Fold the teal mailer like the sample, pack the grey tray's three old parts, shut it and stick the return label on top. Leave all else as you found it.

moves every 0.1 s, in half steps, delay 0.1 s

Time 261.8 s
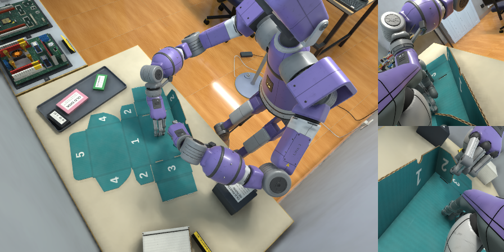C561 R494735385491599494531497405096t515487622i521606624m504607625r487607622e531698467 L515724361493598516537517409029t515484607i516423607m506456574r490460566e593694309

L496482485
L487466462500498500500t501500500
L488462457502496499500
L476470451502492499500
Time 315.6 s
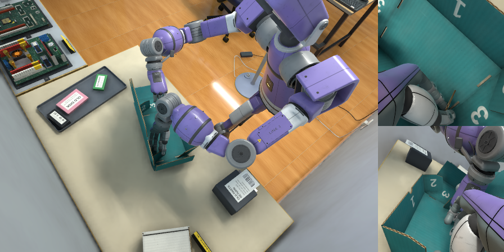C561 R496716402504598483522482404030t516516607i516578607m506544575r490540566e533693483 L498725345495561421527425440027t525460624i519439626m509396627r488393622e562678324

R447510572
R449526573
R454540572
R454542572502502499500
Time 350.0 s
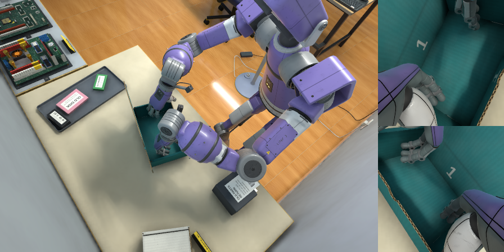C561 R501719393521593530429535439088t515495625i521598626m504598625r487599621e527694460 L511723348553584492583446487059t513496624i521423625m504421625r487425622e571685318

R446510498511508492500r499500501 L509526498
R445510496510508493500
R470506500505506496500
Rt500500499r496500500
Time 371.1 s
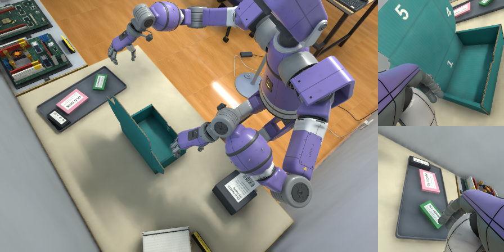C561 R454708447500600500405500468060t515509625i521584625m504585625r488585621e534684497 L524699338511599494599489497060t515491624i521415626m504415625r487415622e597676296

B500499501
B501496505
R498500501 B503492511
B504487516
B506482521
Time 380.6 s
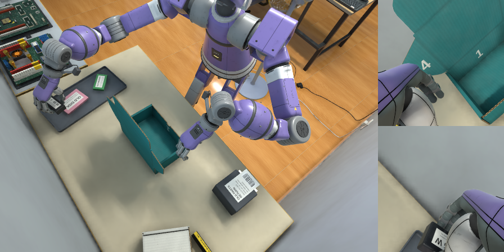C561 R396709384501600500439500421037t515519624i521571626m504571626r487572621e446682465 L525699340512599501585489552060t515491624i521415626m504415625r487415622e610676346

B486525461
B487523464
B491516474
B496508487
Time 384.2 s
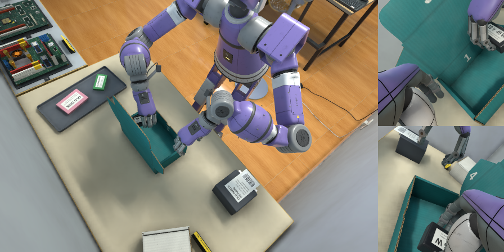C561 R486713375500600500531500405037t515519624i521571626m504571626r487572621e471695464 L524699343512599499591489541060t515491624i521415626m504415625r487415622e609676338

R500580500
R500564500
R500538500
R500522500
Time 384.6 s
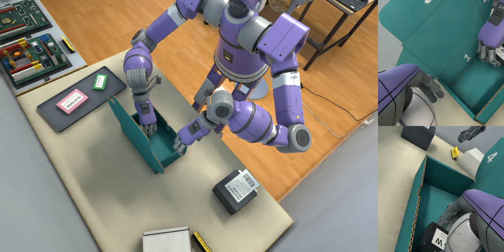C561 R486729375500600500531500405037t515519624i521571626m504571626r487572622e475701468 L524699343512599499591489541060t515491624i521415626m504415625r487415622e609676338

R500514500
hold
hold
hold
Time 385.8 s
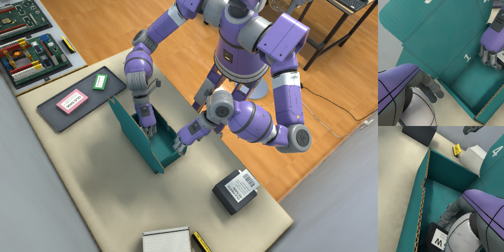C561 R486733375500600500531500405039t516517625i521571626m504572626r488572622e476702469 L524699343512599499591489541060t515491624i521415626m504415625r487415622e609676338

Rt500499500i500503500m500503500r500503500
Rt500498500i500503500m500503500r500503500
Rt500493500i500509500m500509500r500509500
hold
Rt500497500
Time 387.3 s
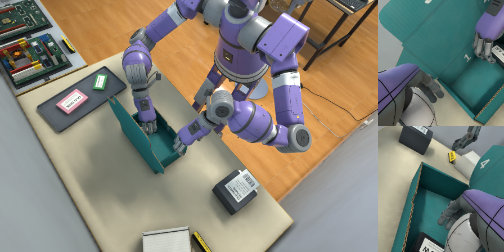C561 R486720375500600500531500405056t515511625i521582626m504582626r488582622e473698466 L524699343512599499591489541060t515491624i521415626m504415625r487415622e609676338

R500468500
hold
R500500500
hold
R493490518500502500500t500496500i500505500m500505500r500505500 L502494493501506504500
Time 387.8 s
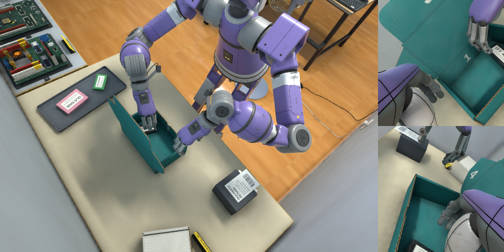C561 R486712375500600500531500405056t515511625i521582626m504582626r488582622e470695464 L524699343512599499591489541060t515491624i521415626m504415625r487415622e609676338

R480472550500506500500t500490500i500511500m500510500r500511500 L509482478501518514500
R470468567500514500500t500485500i500515500m500515500r500515500 L513472470501526522500
R469482563500526500500t500485499i500515499m500514499r500513500 L515468466501528524500
R471496554502536499500r500509500 L514468465501528524500
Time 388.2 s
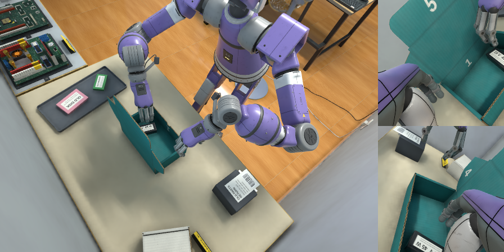C561 R482707384499600500526500404076t515501625i521593626m504592626r488593622e468693472 L525696340503600499595497530060t515491624i521415626m504415625r487415622e616674339

R470500550502540499500i500504500 L512470463501528524500
R470500550500540500500m500502500 L514470465502528523500
R470500550500540500500 L514470465502528523500
R470500550500540500500 L514470465501528524500
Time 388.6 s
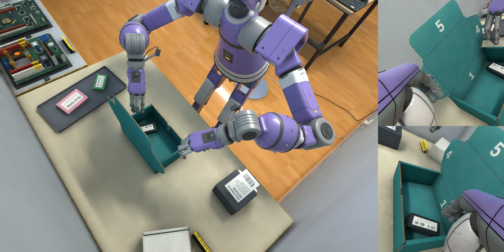C561 R476706395500600500498500400095t515492624i521602625m504601625r487602622e468693485 L527689332486599501598514510060t515491624i521415626m504415625r487415622e627670341

R471502549500538500500 L512472463500528523500
R457502532502538499500 L512472463500528523500
R433502500502538499500 L511472464502528523500
R428502487501538502500 L511472464502528523500
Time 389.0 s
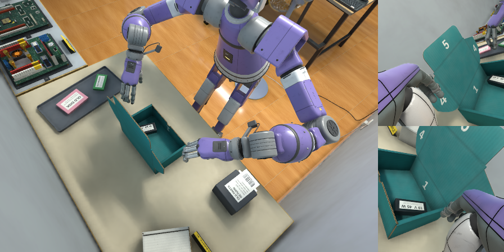C561 R469706405500600499470499405095t515492624i521602626m504602625r487602622e469691495 L529683325469595506594531490060t515491624i521415626m504415625r487415622e631670342

R445502496501538502500 L511472462501528524500
R460502510501538502500 L508478471499522518500
R466502515500540500500 L505488486499512508500
R462502513500540500500
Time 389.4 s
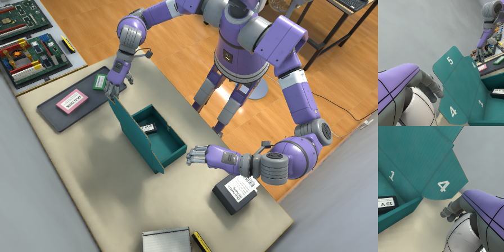C561 R456707404500600500444500417095t515492624i521602626m504602625r487602622e468692492 L531677318456589514584546473060t515491624i521415626m504415625r487415622e626673342

R455502506500538500500
R450502503501538502500
R448502501501538502500
R448502501500538500500
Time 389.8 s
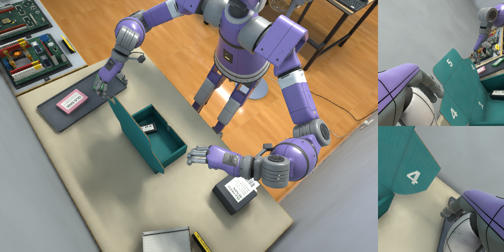C561 R447707406500600500423500437095t515492624i521602626m504602625r487602622e468693489 L531676317456588515584547472060t515491624i521415626m504415625r487415622e625673341

R447502499500538500500
R447502499501538502500
R449502498500538503500
R448502501500538503500
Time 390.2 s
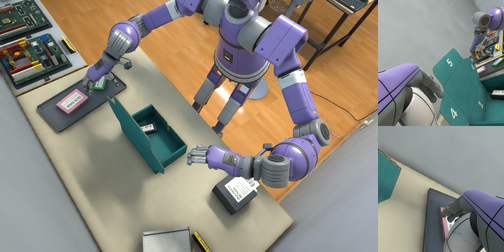C561 R436708406501600500408501461095t515492624i521602626m504602625r487602622e468693483 L531676317456588515584547472060t515491624i521415626m504415625r487415622e625673341

R448500501500538500500
R447502499500538500500
R447502499501538502500
R448502501501540502500
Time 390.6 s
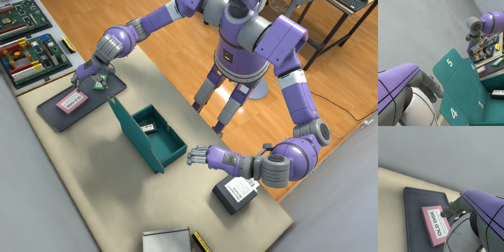C561 R425708406500600500401500488095t515492624i521602626m504602625r487602622e467692476 L531676317456588515584547472060t515491624i521415626m504415625r487415622e625673341

R448500501500538500500
R447502499498538501500
R450502500500538503500
R448502501501538502500
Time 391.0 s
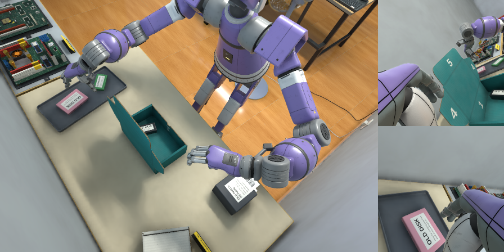C561 R413708407500600500402501517095t515492624i521602626m504602625r487602622e466689467 L531676317456588515584547472060t515491624i521415626m504415625r487415622e625673341

R448502501500538500500
R447502499500538500500
R447500499501538502500
R460524500500530503500
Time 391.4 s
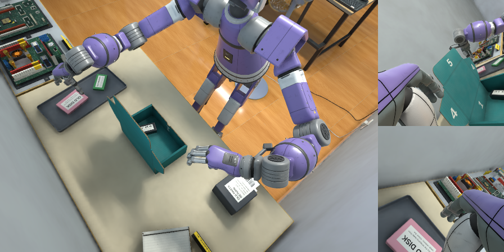C561 R402709407501600500411501545095t515492624i521602626m504602625r487602622e465683456 L531676317456588515584547472060t515491624i521415626m504415625r487415622e625673341

R480566500
R496574501
R500540500
hold
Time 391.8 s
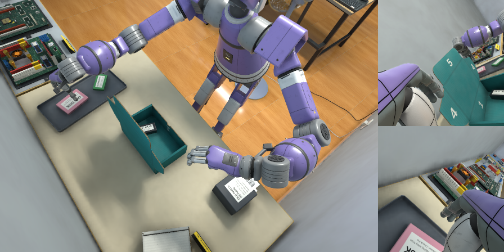C561 R397719407500600500417500556095t515492624i521602626m504602625r487602622e466682450 L531677317456588515584547472060t515491624i521415626m504415625r487415622e625673341

hold
hold
R504526499500504500500
R509552498500508500500
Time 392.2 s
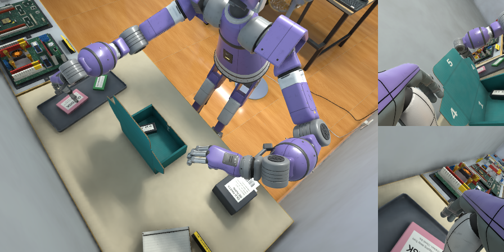C561 R397721407500600500417500556095t515492624i521602626m504602625r487602622e467682450 L531676317456588515584547472060t515491624i521415626m504415625r487415622e625673341

R509560498
R503552498500502500500
R500536500
R500520500
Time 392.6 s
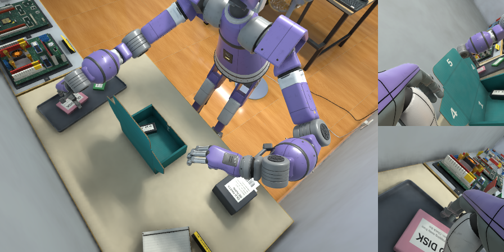C561 R398733407500600500420500559095t515492624i521602626m504602625r487602622e469685448 L531676317456588515584547472060t515491624i521415626m504415625r487415622e625673341

hold
hold
hold
Rt500507501i500498500m500495500r500496500
hold
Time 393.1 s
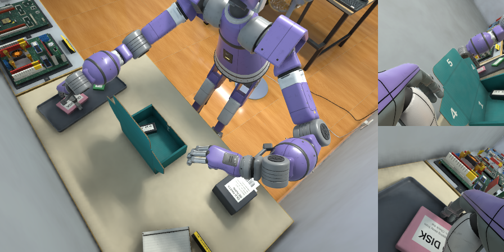C561 R398734407500600500419500559095t515492624i521602626m504602625r487602622e470685448 L531676317456588515584547472060t515491624i521415626m504415625r487415622e625673341

Rt500506500i500496499m500495500r500496500
Rt499504500i500496500m500495500r500496500
Rt499504500i500496500m500495500r500496500
Rt500505500i500495500m500495500r500496500
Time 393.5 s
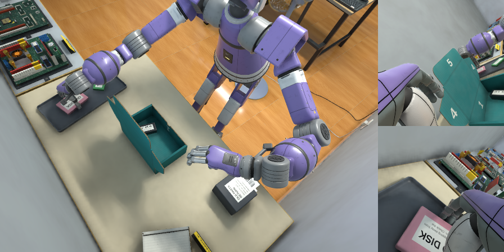C561 R398734407500600500419500559080t515500624i521596625m504595625r488596622e470685448 L531676317456588515584547472060t515491624i521415626m504415625r487415622e625673341

Rt500504500m500495500r500496500
Rt500499500i500496500m500500501r500496500
Rt500503500i500499500m500499500r500495500
Rt500511501i500496501m500498500
Rt501519500i500493501m500495499r500499500
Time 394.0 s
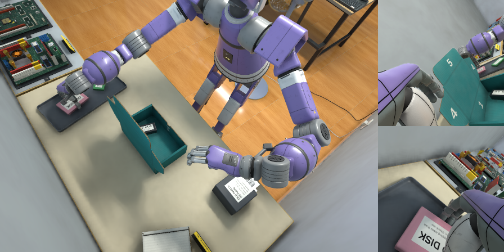C561 R398734407500600500419500559076t515501624i521592625m504592626r488591622e470685448 L531676317456588515584547472060t515491624i521415626m504415625r487415622e625673341

Rt500520500i500492501r500499500
Rm500495500r500498500
Ri500491501m500494500
Rt500517500
Ri500490500
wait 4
R500494500
R500482500
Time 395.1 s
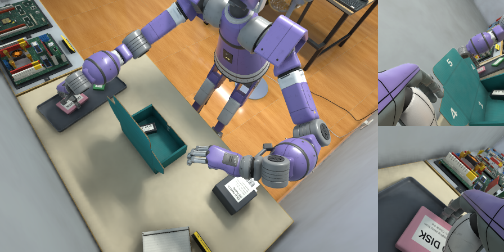C561 R398734407500600500419500559073t516504625i521592626m504592625r487592622e470685448 L531676317456588515584547472060t515491624i521415626m504415625r487415622e625673341

R500458500t499518500i500491501e489488508
R500430500e483478510
R498408501
R501396502500498500500
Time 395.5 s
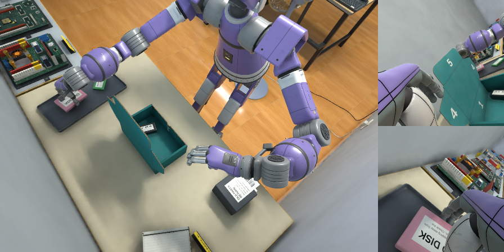C561 R398726407500600500419500559073t515504625i521592626m504592625r487592622e468683450 L531676317456588515584547472060t515491624i521415626m504415625r487415622e625673341

R508418501500490500500
R520456503500474500500
R526490505502464499500
R528496507502462499500
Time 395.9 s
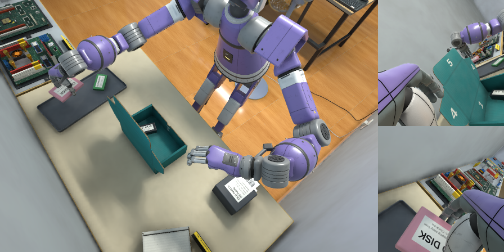C561 R400709407499600500414500552073t515504625i521592626m504592625r487592622e465681453 L531676317456588515584547472060t515491624i521415626m504415625r487415622e625673341

R528496504500462500500
R528498504499462498500
R528498504499462498500
R528496504500462500500
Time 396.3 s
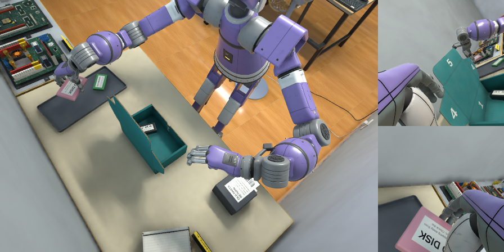C561 R406709408499600500403500526073t515504625i521592626m504592625r487592622e465687464 L531676317456588515584547472060t515491624i521415626m504415625r487415622e625673341

R529496506500462500500e497508550
R528496504500462500500
R532498503502462499500
R540496503500462497500
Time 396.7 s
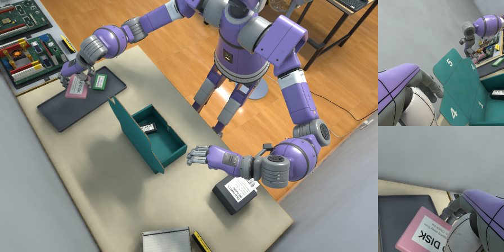C561 R412708409499600500400499497073t515504625i521592626m504592625r487592622e465689474 L531677317456588515584547472060t515491624i521415626m504415625r487415622e625673341

R558496501499462498500
R580496497500464500500
R599498496500464500500
R607498493500464497500
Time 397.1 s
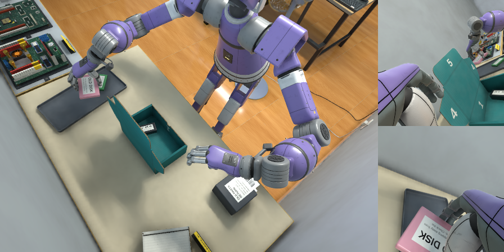C561 R424707409499600500405499469073t515504625i521592626m504592625r487592622e467691483 L531676317456588515584547472060t515491624i521415626m504415625r487415622e625673341

R606498488500466497500
R603496481500464500500e508508504
R599498466500464500500e505508486
R589496451500464497500
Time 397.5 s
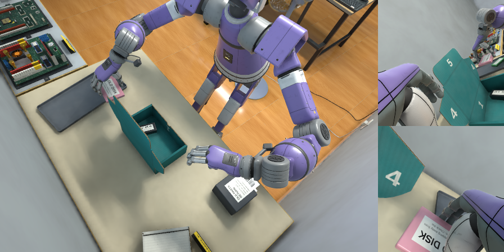C561 R447707406499600500416499445073t515504625i521592626m504592625r487592622e469694486 L531676317456588515584547472060t515491624i521415626m504415625r487415622e625673341

R586496438500470497500
R584496432500480500500
R589498431
R594500435499498498500
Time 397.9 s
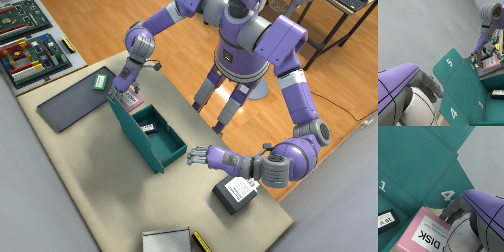C561 R466707394499600500430500429073t515504625i521592626m504592625r487592622e471697475 L531676317456588515584547472060t515491624i521415626m504415625r487415622e625673341

R587500433
R573500421
R561498407
R556498401e525472406 L500500500
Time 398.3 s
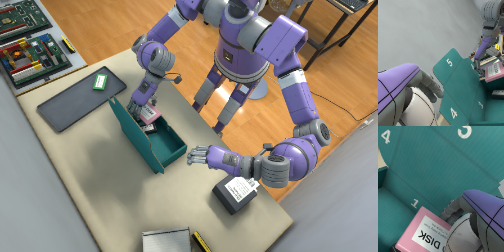C561 R483707379500600500430500428073t515504625i521592626m504592625r487592622e478700455 L531676317456588515584547472060t515491624i521415626m504415625r487415622e625673341

R555498399e510450413
R553500403e505438419
R539508426499502498500e500446440
R518520464e490466477
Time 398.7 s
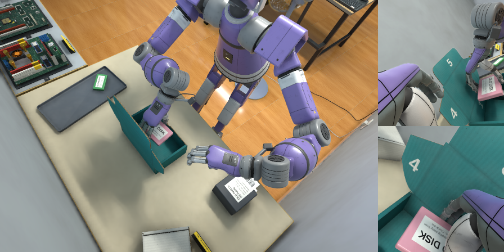C561 R495707357500600500430500428073t515504625i521592626m504592625r487592622e481691436 L531676317456588515584547472060t515491624i521415626m504415625r487415622e626673341

R501524492e487486502
R497514502
hold
hold
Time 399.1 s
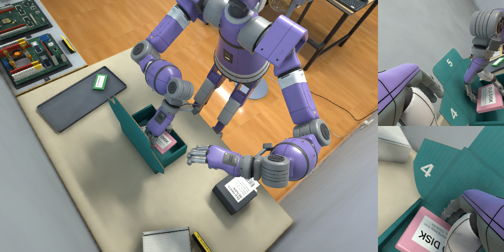C561 R497710353500600500430500429073t515504625i521592626m504592625r487592622e480686433 L531676318456588515584547472060t515491624i521415626m504415625r487415622e626673341

hold
R498538501
R500576503
R500592503
